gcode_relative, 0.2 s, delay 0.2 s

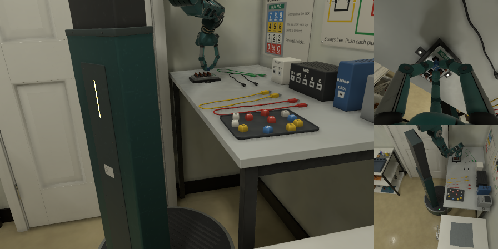R 470 163 58, 0 0 -100, -36 -93 0, 15, tips 0 -15 153, 14 8 152, -14 8 153. Base. Camera -521 -652 269, 67 65 -36, 68 -73 -4

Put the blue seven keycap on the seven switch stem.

G91 G1 X1.4 Y0.2 Z-0.1 A0.0 B0.0 C-0.3 S0.5
